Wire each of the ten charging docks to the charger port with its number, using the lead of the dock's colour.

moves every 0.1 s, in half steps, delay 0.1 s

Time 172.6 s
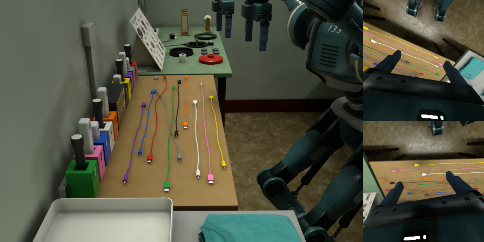C525 R542586622501600500520500402110e598531672 L559577540501600500519500402110e587532472

hold
B504499499
B515495496
B530490491
B544485487
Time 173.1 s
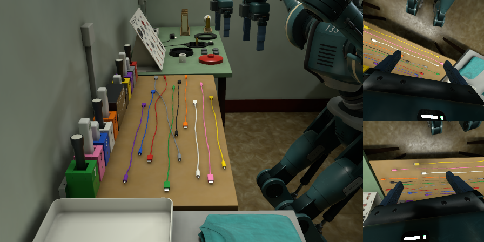C525 R538586623500600501518500402110e593531673 L553576542500600500518500402110e580532473

B553482485
B556481484
B554482484
B547485486
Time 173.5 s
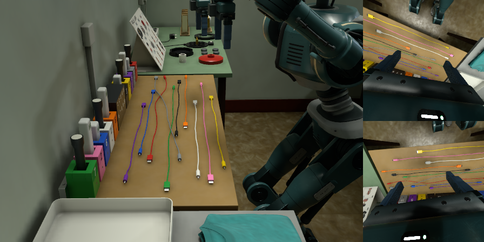C525 R514586633501600500513500401110e574531679 L525577551501600500513500401110e552532480

B535489490
B521493494
hold
hold
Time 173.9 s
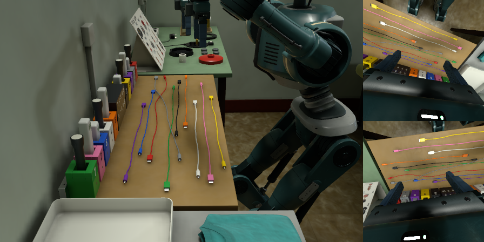C525 R506586636501600500512500401110e566531682 L517577554501600500512499401110e539532483

hold
hold
hold
hold
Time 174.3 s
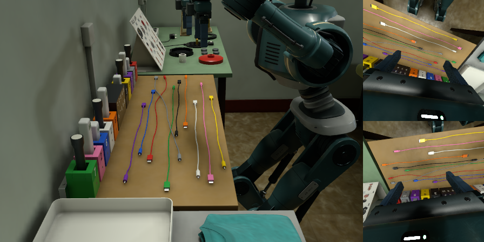C525 R507586636501600500512500401110e566531682 L517577553501600500512500401110e540532483

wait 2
L501500504502498499500
L505502511507496496500
L511502518513494493500
L515502525518490489500e498506492
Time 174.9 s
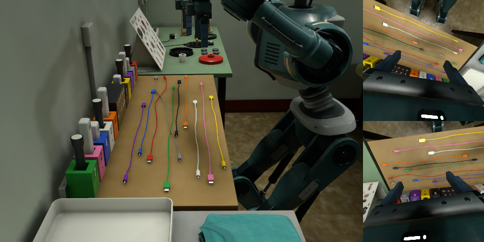C525 R507586636501600500512500401110e566531682 L519577556504600506515505401110e539533482

L519500534523486486500e500506492
L526498543528482480500e497510490
L530492550531476477500e496516486
L531484556536472472500e496516485
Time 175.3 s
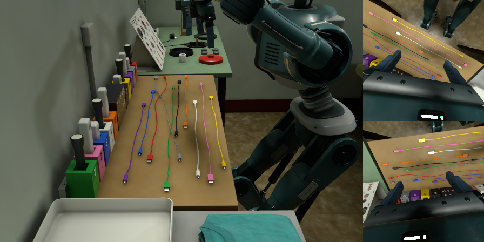C525 R507586636501600500512500401110e566531682 L524576566516595528532522408110e539535480

L532474560540468465500e495520483
L531462562543464458500e495522481
L528450565543460449500e495524481
L521436563545456443500e496526478
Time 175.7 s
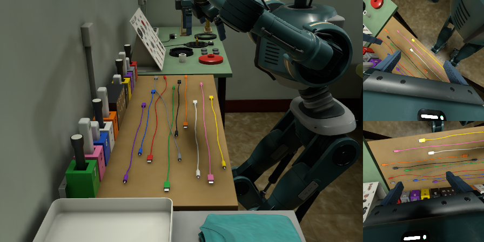C525 R507586636501600500512500401110e566531682 L530569578529577557560532426110e538539477

L511422557545452434500e496528478
L497410550545450426500e497530474
L480402541543448418500
L460398527542448410500
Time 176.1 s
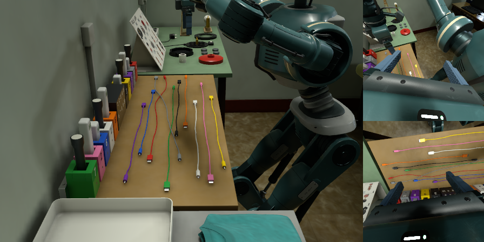C525 R507586636501600500512500401110e566530682 L528548589531531590594502467110e538545472

L437400512543448404500
L416408495541450396500e505532472
L397422478541450390500
L380442459542452385500
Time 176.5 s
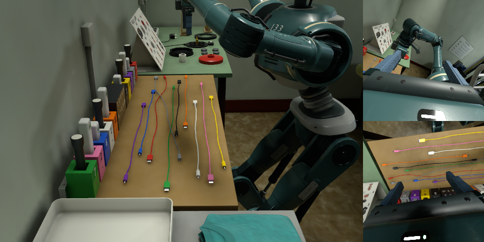C525 R507586636501600500512500401110e566531682 L513531588506492600583445491110e538552466

L371470443541454382500
L368498431541454382500
L369528421541454382500
L379556410542454384500
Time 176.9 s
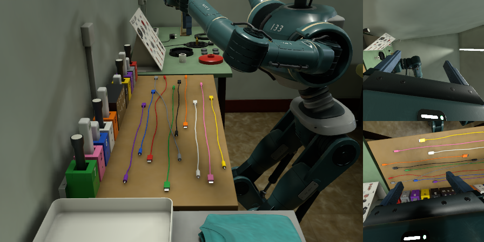C525 R507586636501600500512500401110e566531682 L485530574458479588516403484110e540559460

L395580401541454388500
L417600396537452391500
L439614394535452396500
L464620394530450403500
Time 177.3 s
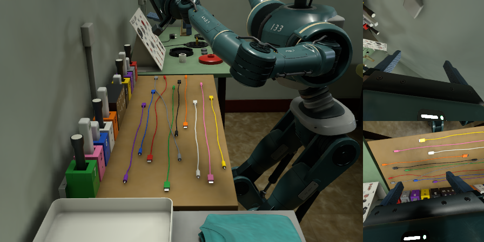C525 R507586636501600500512500401110e566531682 L467553550422512561449431448110e544565454

L487624396525450408500
L511620400521450414500
L532614403518450419500e525512477
L548606409514452426500e525518477
